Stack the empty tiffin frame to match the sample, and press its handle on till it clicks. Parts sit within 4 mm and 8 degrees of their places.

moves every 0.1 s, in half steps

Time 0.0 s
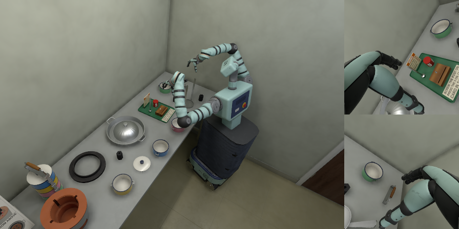C545 R560741625500600500434500575081t513490603i518589604m503590605e641699646 L512743548500600500565500424081t513510603i518411604m503410605e539748477

R503498500 L503496500
hold
L494498498503500500500
L482498493508498499500
L469500490513498497500e493526502
L455506492518500497500e488540506
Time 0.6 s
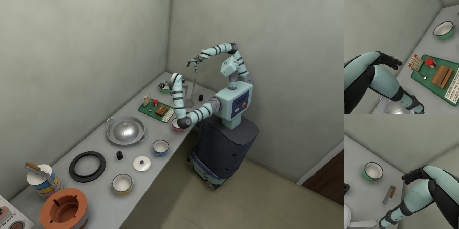C545 R560741625500600500434500575081t513490603i518589604m503590605e641699646 L507743547502600506566503425081t513510603i518411604m503410605e539751477

R503496500 L439514492522500495500e484548510
L428522496525498495500e481554513
Re497502500 L419534504527500496500e478560524
L412544516525502497500e470562537
L409558537525504497500e466570552
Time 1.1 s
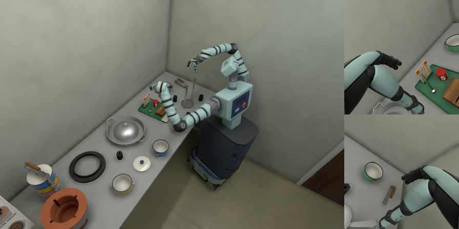C545 R560741625500600500434500575081t513490603i518589604m503590605e641699646 L486752548508596528566517427081t513510603i518411604m503410605e533766483

L410566561523508500500e462566567
L418568585519510502500e459554580
L430570608513512506500e457546594
L441562630508516509500
L458550644503518515500
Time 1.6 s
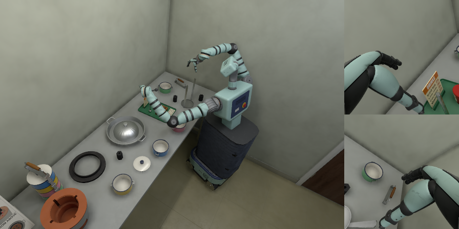C545 R560740625500600500434500575081t513490603i518589604m503590605e641699646 L464771575511590541557528423081t513510603i518411604m503410605e522779506

L474538649499518520500e470508610
L488524645497518523500e477492602
L500510634495518525500e483484597
L507498619494516526500e489480586
L509492597493514525500e493478572
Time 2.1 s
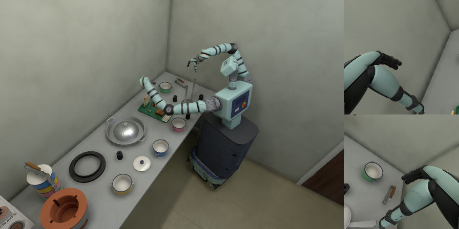C545 R560741625500600500434500575081t513490603i518589604m503590605e641699646 L460778613500593536535534413081t513510603i518411604m503410605e516776534

L509490574494510521500e497478557
L508488550496506515500e500484541
L507490526500504510500e501492524
hold
L504494501
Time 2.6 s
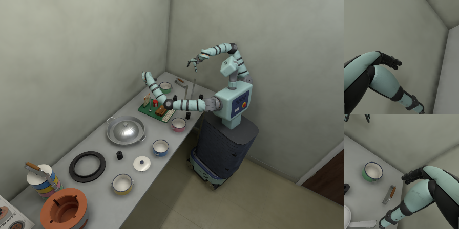C545 R560740625500600500434500575081t513490603i518589604m503590605e641699646 L460777625491594533526534410081t513510603i518411604m503410605e516773542

hold
hold
hold
hold
L505494497
L505492497
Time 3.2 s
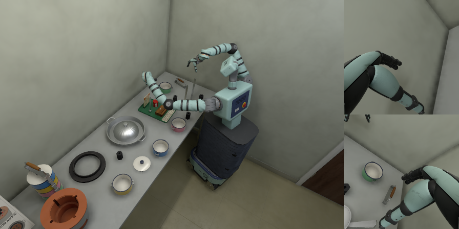C545 R560741625500600500434500575081t513490603i518589604m503590605e641699646 L461777625491594533526534410081t513510603i518411604m503410605e516773542

hold
hold
L506496499
B498502497
B492508488
B484516477
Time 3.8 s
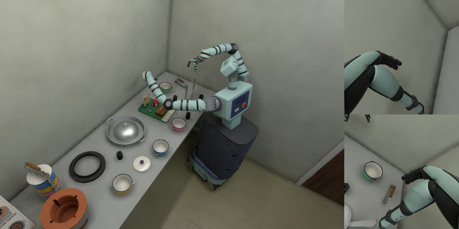C545 R561741626500600499436501577081t513490603i518589604m503590605e642699644 L462777627491594533524534409081t513510603i518411604m503410605e516773541

L503492493500500500500 B476524466
L503492490 B470532457
B465538449
B461542443
B458545438
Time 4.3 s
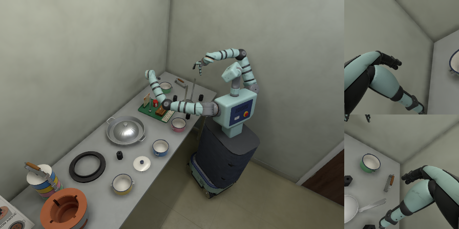C545 R572740614500600500450500587081t513490603i518589604m503590605e654699619 L474776633497594534508534406081t513510603i518411604m503410605e512772541

B456547436
B457547436
B458545438
B460542442
B465538448
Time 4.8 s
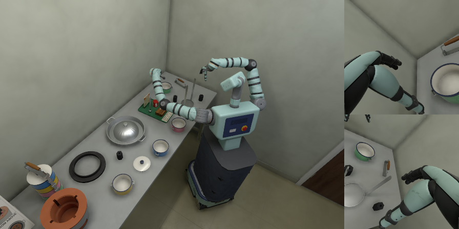C545 R583740597500600500472500596081t513490603i518589604m503590605e664699583 L493776639506594534485534407081t513510603i518411604m503410605e507772541

B470532455
B476525464
B483518475
B490510487
hold
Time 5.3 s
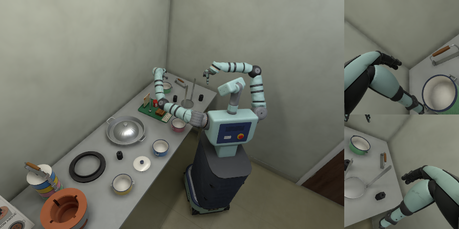C545 R586740588500600500484500599081t513490603i518589604m503590605e666699564 L502776641510594533474534410081t513510603i518411604m503410605e505772542

hold
hold
hold
hold
hold
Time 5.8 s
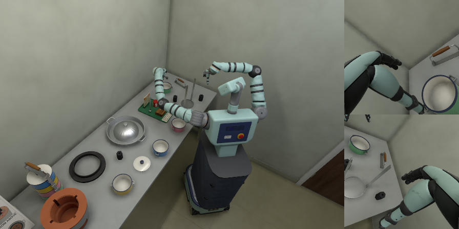C545 R587741589500600500484500599081t513490603i518589604m503590605e666699564 L502776641509594533474534410081t513510603i518411604m503410605e505772541

hold
hold
L504518501t500498501i500502501m500502500
L504542501t500493501i500507501m500508500
L504568501t500489501i500511501m500512500
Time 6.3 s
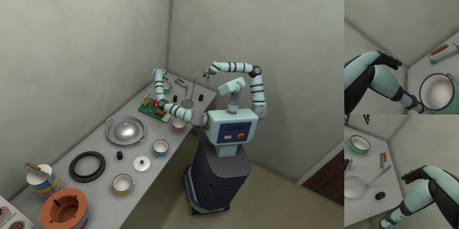C545 R587741589500600500484500599081t513490603i518589604m503590605e666699564 L502781641510594533474534410081t513508604i518414605m503413605e505775541

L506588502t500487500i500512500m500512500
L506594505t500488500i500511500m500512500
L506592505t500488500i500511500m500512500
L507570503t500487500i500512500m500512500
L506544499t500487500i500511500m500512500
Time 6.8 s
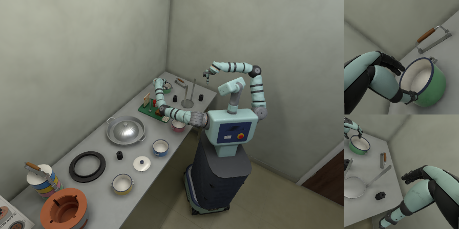C545 R586741589500600500484500599081t513490603i518589604m503590605e666699564 L503806643510594533474534410045t513489605i518432606m504432605e508787539

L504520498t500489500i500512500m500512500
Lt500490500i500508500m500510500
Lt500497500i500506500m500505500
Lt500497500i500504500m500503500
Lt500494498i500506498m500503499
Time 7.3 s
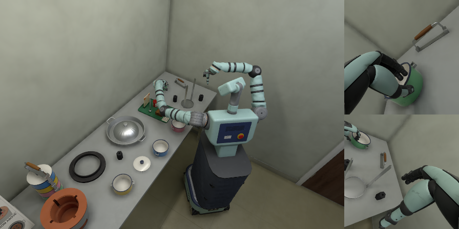C545 R587740589500600500484500599081t513490603i518589604m503590605e666699564 L504809643510594533474534410021t513478605i518445606m504445605e509789539

L500496500t502477492i499516495m500508497
L491496508t500496499i500503499m500502499
L478494518t501487495i500508497m500505498
L467494528500498500500t499511504i501492503m500496502
L462494534
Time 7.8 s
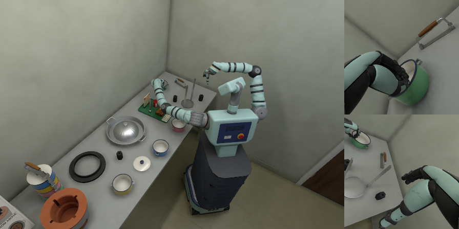C545 R586741589500600500484500599081t513490603i518589604m503590605e666699564 L498809647510594533475534410000t513465601i518454603m504450604e512784545

L470494527500498503500
L482494516t500505501
L493494505
hold
hold
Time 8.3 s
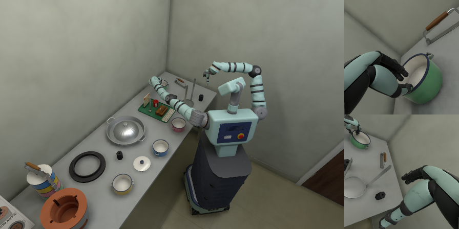C545 R587741589500600500484500599081t513490603i518589604m503590605e666699564 L493809653509594533475534409016t513475604i518447606m504446605e519772555

hold
hold
L505498494
L506508492
L508518491501498498500
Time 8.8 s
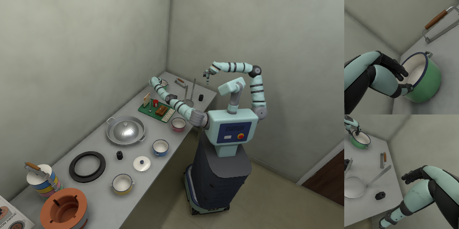C545 R587741589500600500484500599081t513490603i518589604m503590605e666699564 L493811653509594533475534409016t513475604i518447606m504446605e519772556

L506528489
L506532489t500497500i500504500m500503500
L508528491t500495500i500506500m500505500
L506520492t500495500i500507500m500506500e516482515
L506508492t500495500i500507500m500506500e513480516
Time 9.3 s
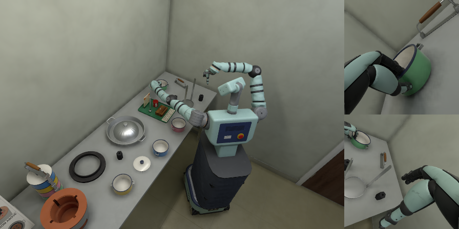C545 R586741589500600500484500599081t513490603i518589604m503590605e666699564 L493819652509594533476535409007t513471605i518452606m504451606e521774556

Lt500495500i500507499m500506500
Lt500495500m500506500
Lt500498499m500501499
L505494494t501493497i499506498m500501498
Lt501488495i498509497m500502498
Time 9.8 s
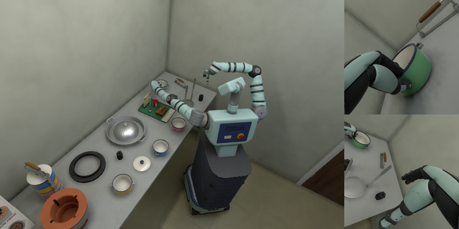C545 R586741589500600500484500599081t513490603i518589604m503590605e666699564 L493820652509594533476534409001t513469604i518456606m503455605e521773557

Lt501486495i498510496m500504498
L505492494i499510496
L505482494503500500500t502486495e492516491
L505470494506500499500t503486495i500508497e481530479
L505460491507500498500e477528474
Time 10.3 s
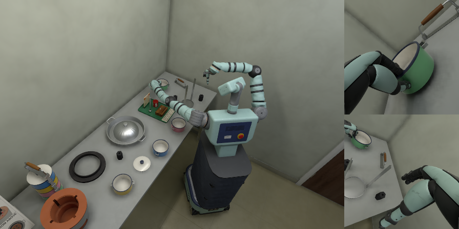C545 R586740589500600500484500599081t513490603i518589604m503590605e666699564 L493816652509593535476536410000t512469604i518458605m503455605e519776554

L505452491508500499500e479518478
L506458492508500499500e486512489
L505470494e494502495
L505482494504502498500
L504490495
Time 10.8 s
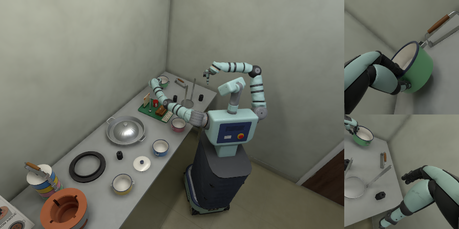C545 R587741589500600500484500599081t513490603i518589604m503590605e666699564 L493809651511591539476541412000t512469604i518458606m503455605e515780550

hold
hold
hold
hold
hold
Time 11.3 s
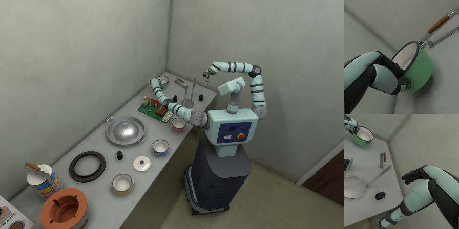C545 R586741589500600500484500599081t513490603i518589604m503590605e666699564 L493809652511591539476541412000t512469604i518458606m503455605e515779550

L505494494
hold
hold
hold
R519500508502498501500 L506474487500494500500
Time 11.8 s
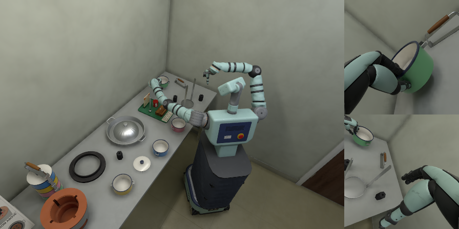C545 R587741589500600500484500599081t513490603i518589604m503590605e666699564 L493808651511591539477541412000t512469604i518458606m503455605e515780549

R539502519503494503500 L507450475499488502500
R560504528504492501500 L513428464499484502500
R577504539506488502500 L521412458499478502500
R586508546506486502500 L538406459499474502500
R589508549506488502500 L558410467497474503500
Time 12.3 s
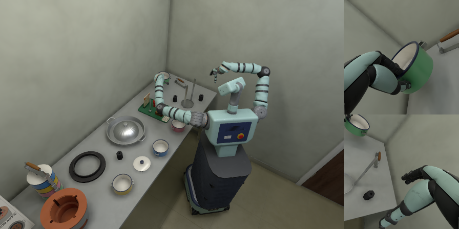C545 R605743600498600505474495596081t513490603i518589604m503590605e686702569 L499788642500592539494538408000t512469604i518458605m503455605e502780535

R589508549506488502500 L576422479496474502500t504486495
R588510550507486501500 L590434491497472500500
R589510552507486501500 L601446499499474502500
R589508549506488502500 L604454505499476502500
R589508549506488502500 L606456506497476500500
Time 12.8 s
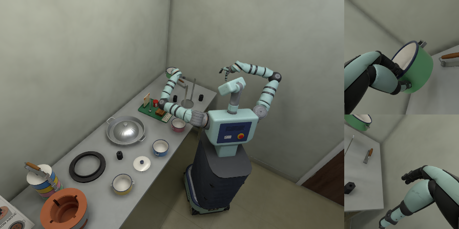C545 R630746614495599511462488592081t513490603i518589604m503590605e711712568 L525773641489593534516536408000t513469604i518458606m503455605e505773541

R587508548506486502500 L606456506496476502500
R584508545506488502500 L606456506497476503500
R577508542506490502500 L606456506497474503500
R557504531504492501500 L604458505496474502500
R536502519504494501500 L603458503499476502500
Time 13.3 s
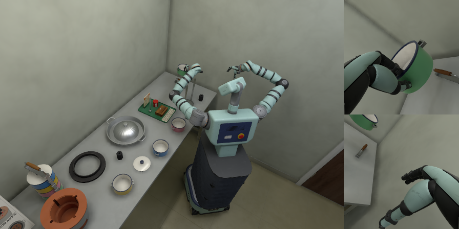C545 R649749626491599515453483586081t513490603i518589604m503590605e727722562 L554762643479594527537533413000t513469604i518458606m503455605e525766560

R517500508 L601458505499476502500
L601458505497476503500
R500496497 L603458503497476503500
L601458505497476503500
L597460504497476503500
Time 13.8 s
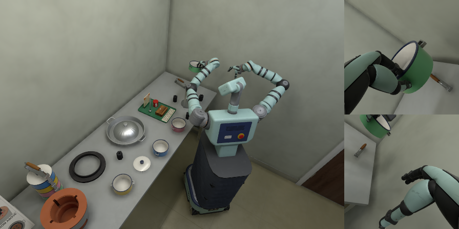C545 R651749627491598515452482586081t513490603i518589604m503590605e729723561 L583752645472594518556532423000t513469604i518458606m503455605e558755572

L588464502497478503500
L567470500500484503500
L542478498502490501500
L517488495
L501494496
